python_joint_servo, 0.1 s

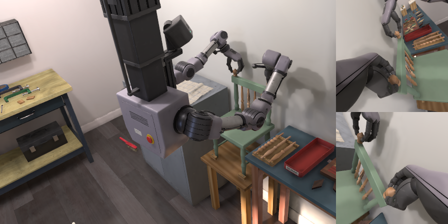R joints 61 6 72 -159 99 160, 678 -156 286, 0 1 -100, 91 42 1, 23, tips 15 29 124, 22 66 125, 5 66 125, -12 63 122, -32 64 109. L joints 85 -7 29 32 -95 -56, 714 97 285, -1 0 -100, -32 95 1, 23, tips 15 -29 124, 22 -67 125, 5 -68 125, -12 -62 122, -32 -64 109. Torso joints 478. Base. Camera -627 -914 1110, 51 67 -53, 72 -68 -16
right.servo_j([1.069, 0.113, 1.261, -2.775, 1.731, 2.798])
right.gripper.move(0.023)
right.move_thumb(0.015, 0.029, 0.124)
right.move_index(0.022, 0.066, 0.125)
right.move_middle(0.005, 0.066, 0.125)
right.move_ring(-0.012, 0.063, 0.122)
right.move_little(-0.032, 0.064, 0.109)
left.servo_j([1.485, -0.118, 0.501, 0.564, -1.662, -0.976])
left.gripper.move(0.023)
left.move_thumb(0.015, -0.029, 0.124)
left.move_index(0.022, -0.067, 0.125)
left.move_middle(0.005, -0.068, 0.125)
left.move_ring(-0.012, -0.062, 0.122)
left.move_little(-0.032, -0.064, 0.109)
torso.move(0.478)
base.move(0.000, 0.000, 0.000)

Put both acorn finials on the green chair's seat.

right.servo_j([1.101, 0.132, 1.176, -2.680, 1.722, 2.662])
right.gripper.move(0.007)
right.move_thumb(0.018, 0.050, 0.117)
right.move_index(0.021, 0.058, 0.122)
right.move_middle(0.005, 0.060, 0.123)
right.move_little(-0.031, 0.064, 0.109)
left.servo_j([1.367, -0.136, 0.746, 0.491, -1.694, -0.798])
left.gripper.move(0.007)
left.move_thumb(0.017, -0.046, 0.119)
left.move_index(0.021, -0.057, 0.122)
left.move_middle(0.005, -0.064, 0.124)
left.move_little(-0.031, -0.063, 0.109)
